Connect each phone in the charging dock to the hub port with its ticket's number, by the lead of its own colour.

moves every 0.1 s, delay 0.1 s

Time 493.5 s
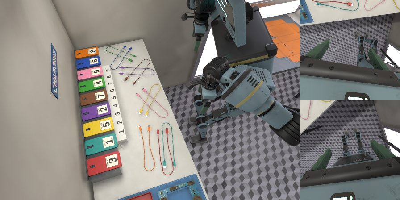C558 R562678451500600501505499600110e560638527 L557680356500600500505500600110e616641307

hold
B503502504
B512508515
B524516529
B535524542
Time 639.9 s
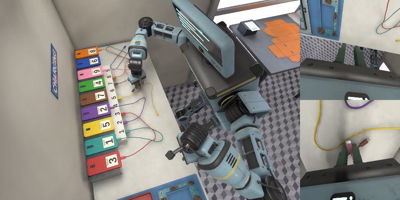C558 R478752430500600499419500441015e493690506 L535700299500600499471500596023e595673261

R498458520500529499500e510484515
R496466525500537499500e513487518
R494473530500540499500e517490523
R491478535500541499500e519493523
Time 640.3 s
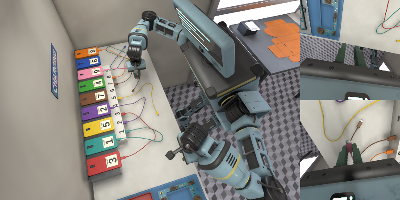C558 R477734439500600499402500480015e498683513 L535700299500600499471500596023e595674261

R487487541500540499500e523497526
R482493546500539500500
R478498548501539500500
R475501544501540499500
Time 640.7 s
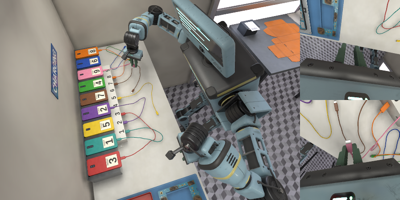C558 R472727456500600499408500540015e508681525 L535700299499600499471500596023e595673261

R466505529500539499500
R457510513500537500500
R453516498500533500500e477501479
R454523488500527500500e474503474
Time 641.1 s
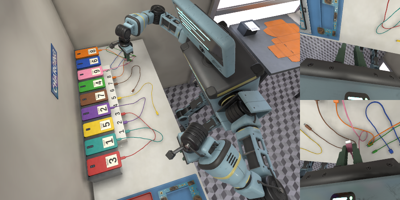C558 R457730470501600499447501585015e510683526 L535700299500600499471501596023e595673261

R464532483500516501500e476507474
R474540482
R481540487500500501500
R487532492
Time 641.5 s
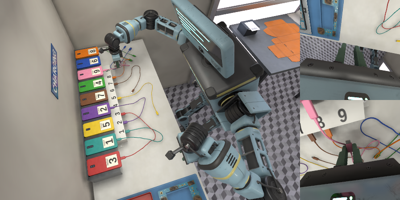C558 R441743465501600499472501596015e499686516 L535700299500600499471500596023e595674261

R493518495
R498506497
hold
hold
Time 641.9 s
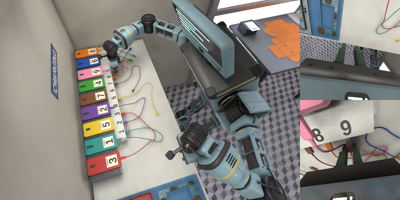C558 R438752462500600499471501596015e497689512 L535700299500600499471500596023e595674261

hold
hold
R497500503
R493500505
R492501502
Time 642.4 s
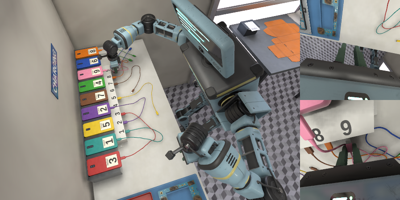C558 R437752463500600499471501596015e497689512 L535700299500600499471500596023e595674261

R492501499
R490500497500500501500
R488500496500501502500
R486500496499501504500
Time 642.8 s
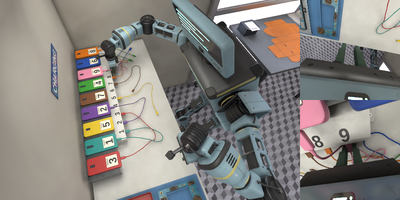C558 R434752463501600500471501596015e495690509 L535700299500600499471500596023e595674261

R483500495
R484500496499500504500
R489500497
R495499499499501502500
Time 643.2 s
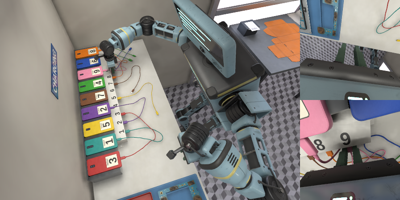C558 R432752463500600500471500596015e494690507 L536700299499600499472500596023e595674261

R500499500500500500500
R501499500
R501499500
hold
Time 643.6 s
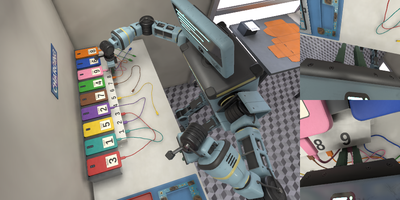C558 R432752463500600500471500596015e494690508 L535700299500600499471500596023e595674261

hold
R500500499500500500510
R499501499500500500506
R500501500
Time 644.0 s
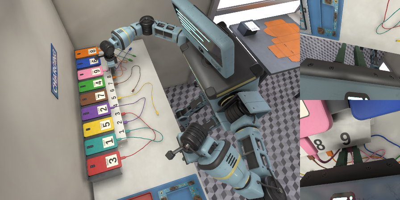C558 R432752463500600500471500596023e495690509 L535700299500600499471500596023e595674261

Re500496500
R501500501
hold
hold
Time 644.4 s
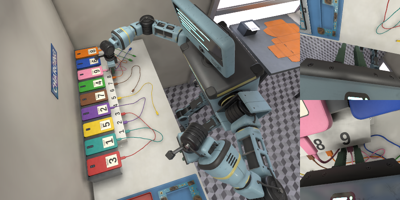C558 R433752463500600500471500596021e495689509 L535700299500600499471500596023e595673261

hold
hold
hold
R500500500500500500479
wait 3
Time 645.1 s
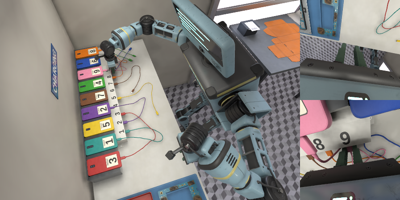C558 R433752463500600500471500596015e495689509 L535700299500600499471500596023e595673261

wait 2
R497500499
R493500498499500502500
R489501497
R485501496499501504500
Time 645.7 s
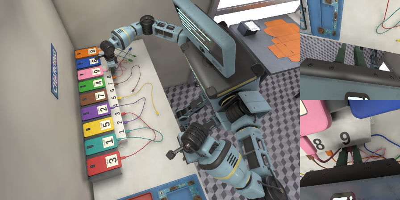C558 R433752463500600499471500596015e495689508 L535700299499600499472500596023e595673261

R485501496
hold
R492501498499501502500
R498500500500501500500
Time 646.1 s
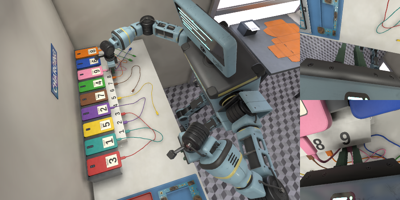C558 R433752463500600500471500596015e494689507 L536700299499600499472500596023e595673261

R499500500
hold
hold
hold
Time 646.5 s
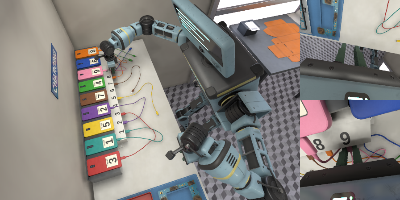C558 R433752463500600500471500596015e494689508 L535700299500600499471500596023e595673261

R498500499500500500512
hold
hold
hold
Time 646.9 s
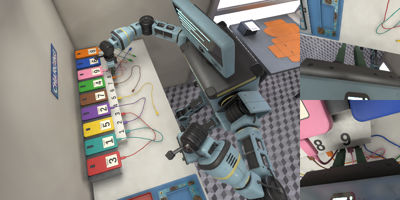C558 R432752463500600500471500596027e494689508 L535700299500600499471500596023e595673261

R500498500
R501488500
R501475500
R502462500
R505455498500498500500e501481502
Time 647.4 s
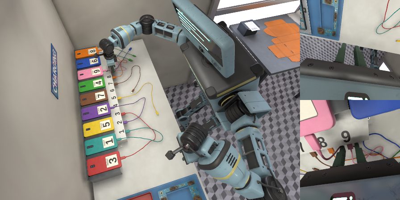C558 R432747463500600500472500596027e495687509 L535700299500600499471500596023e595673261

R514462488500492500500
R522475477500486500500
R528491469500482500500
R531503465500479500500
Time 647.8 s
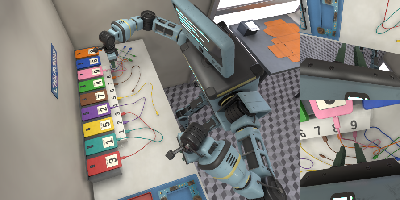C558 R438731457500600500461500592027e495681509 L535700299500600499471500596023e595674261

R533508463500478500500
R533509462500478500500e494500490
R533509462500478500500e493500488
R532509463500478500500e492503486
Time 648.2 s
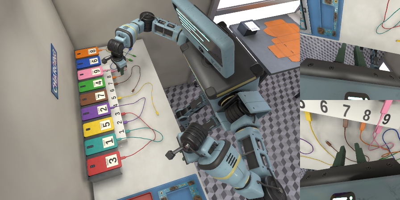C558 R452733441500600500433500574027e493682507 L535700299500600499471500596023e595674261

R533511463500478499500e491502483
R530512466500480499500e490503479
R521517476500486500500
R512520486500492500500
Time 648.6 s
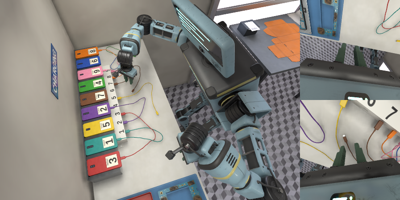C558 R466738425500600500412500548027e489683499 L535700299500600499471501596023e595673261

R505513494
R502504498499499500500
R500500500
hold
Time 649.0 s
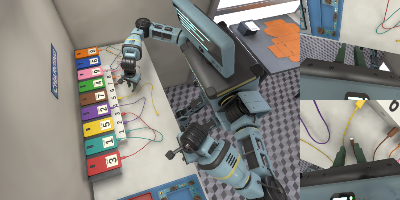C558 R470743421500600500409500542027e488686496 L535700299500600499471501596023e595674261

R500502501500500500496
R500512505500501500500
R500524509500502500500
R500530509500502500500
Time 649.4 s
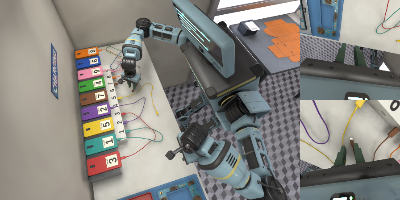C558 R470746422500600500409500542023e489687497 L535700299500600499471500596023e595674261

R500531507
R499523503500501500500
R500513501
R500505500
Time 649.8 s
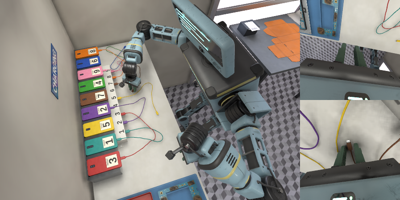C558 R470758425500600500410500544023e490693499 L535700299500600499471500596023e595674261

hold
hold
R500502500500500499477
hold
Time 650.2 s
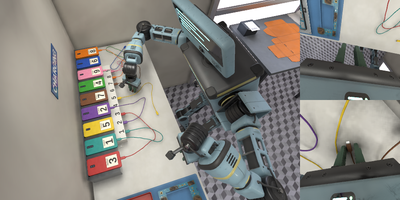C558 R469759425500600500410500544023e490693499 L535700299500600499471500596023e595674261

hold
hold
R502500500
R502489500e500492501
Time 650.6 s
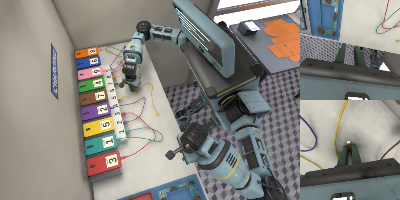C558 R469759425500600500410500544011e490693499 L535700299500600499471500596023e595674261

R501475500e500486502
R500461500e500481502
R500453499e499479499
R497450496500504500500e498477495
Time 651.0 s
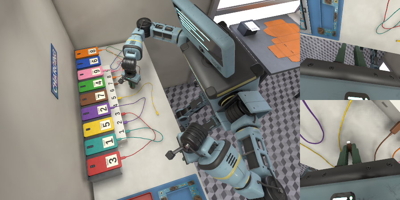C558 R469746425500600499410500544011e490688500 L535700299500600499471500596023e595673261

R493454491500511500500
R485469480500523500500
R477486471500533499500
R474494466500538499500
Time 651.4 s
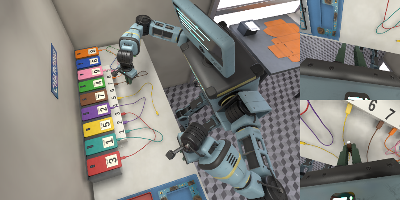C558 R465729419500600499425500566011e488680495 L535700299500600499471501596023e595673261

R473498466500537500500
R469505470500530500500e492499462
R465513475500522500500e494502463
R466514483500511501500
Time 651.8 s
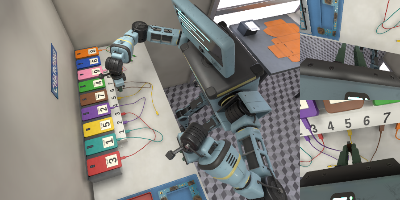C558 R452730405501600500466500594011e483679477 L535700299500600499471501596023e595674261

R472512490500503501500
R484507496
R495503499
hold
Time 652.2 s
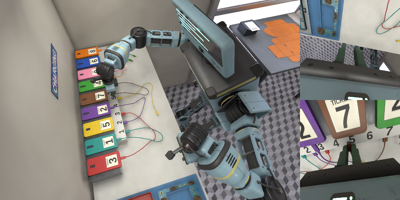C558 R442734401501600500472500596011e482681467 L535700299500600499471501596023e595674261

hold
hold
hold
R495500502
R491500504
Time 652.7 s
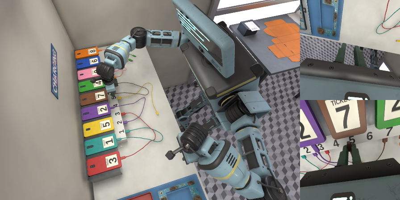C558 R442734401500600500471500596011e482681467 L535700299500600499471500596023e595674261

R491500502
R492500499500500501500
R491500497
R490501497499500502500
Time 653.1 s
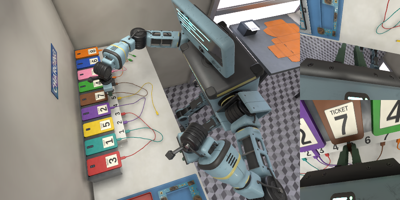C558 R438734402500600500471500596011e482681466 L535700299500600499471500596023e595674261

R488501496
R486501496499500503500
hold
hold
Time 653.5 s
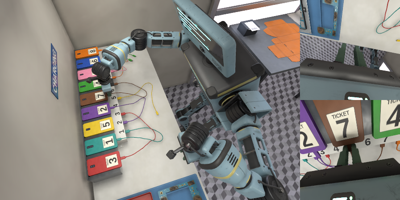C558 R437734401501600501471500596011e482682463 L535700299499600499472501596023e595674261

R495501499499501502500
R499501500499501501500
R500500500
hold
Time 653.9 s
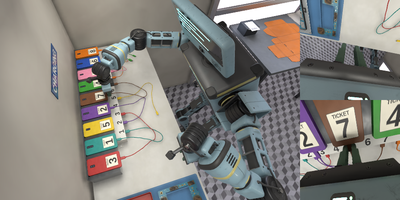C558 R437734401500600500471500596011e482682464 L535700299500600499471500596023e595674261

hold
R499500500500500500516
hold
hold
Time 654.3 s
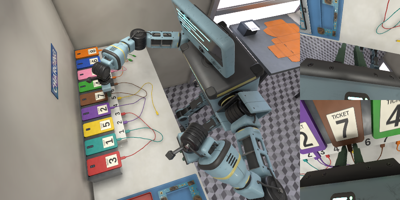C558 R436734401500600500471500596025e482682464 L535700299500600499471500596023e595674261

hold
R501498500
R502488503500501500500
R504479510500502500500e501486511
R508483526500506500500
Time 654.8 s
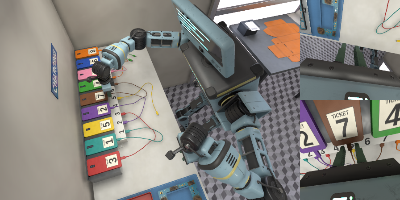C558 R437732402500600500472500596027e482681465 L535700299500600499471500596023e595674261

R511494543500510500500
R511503551500511500500
R510506552500511499500
R511507551500512499500e515503550
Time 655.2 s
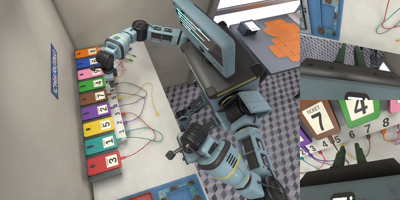C558 R441728418499600500484500599027e484678482 L535700299500600499471500596023e595673261

R511507551500512500500e517503547
R511508551500511500500e520504545
R510508551500511499500e523504543
R510508551500512499500e524504539
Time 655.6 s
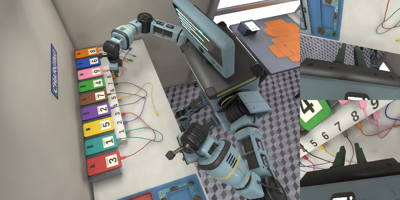C558 R446731441499600500502500600027e492680503 L535700299500600499471500596023e595674261

R510508550500512499500
R510508551500512500500
R511508551500511500500
R511508551500511500500
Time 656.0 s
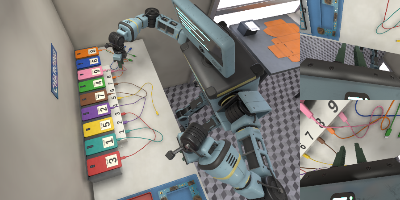C558 R451735463500600499520501598027e504683520 L535700299500600499471500596023e595673261

R510508551501511499500
R510508551501512499500
R510508549500511500500
R508510540500509500500
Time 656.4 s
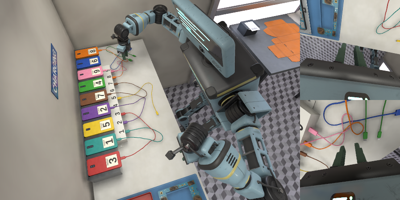C558 R455738486500600500537500593027e517685533 L535700299500600499471500596023e595673261

R505511528500507500500
R502507514
hold
R500500500
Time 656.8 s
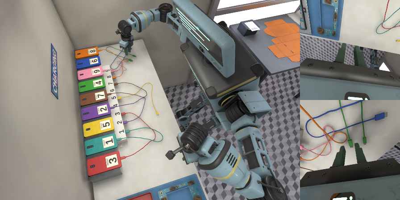C558 R458742499500600499546501589027e526686538 L535700299500600499471500596023e595673261

hold
R501501500500500500497
R503508498
R506516495
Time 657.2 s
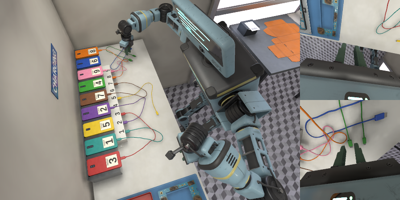C558 R458743499500600499546501589024e526686538 L535700299500600499471500596023e595673261

R508521494
R508524494
R505524496
R503522497
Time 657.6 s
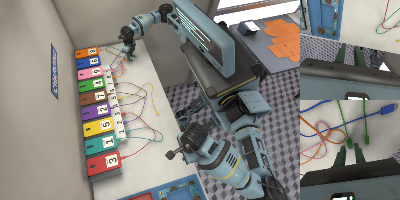C558 R462753497500600500546500589024e526687538 L535700299500600499471500596023e595673261

R501517498
R501512500
R500506500
hold
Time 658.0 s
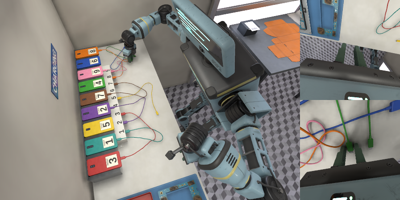C558 R462759496500600500546501589024e526688538 L535700299500600499471500596023e595673261

hold
R500503500500500500476
hold
hold
R499503498
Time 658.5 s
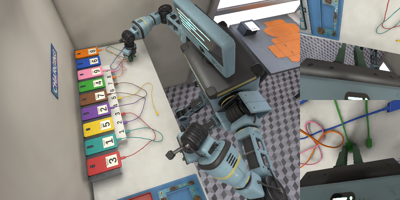C558 R463759497500600500546500589015e526688538 L535700299500600499472500596023e595673261

R498502499
R496495505
R491489513
R485490519
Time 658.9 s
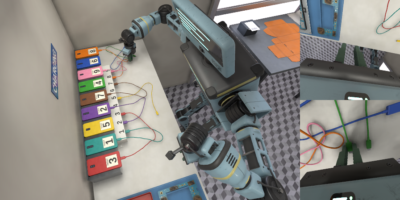C558 R461757498500600500546500589015e526688538 L535700299500600499471500596023e595673261

R478496520
R473499517e485499492
R471502513e481497489
R475506510
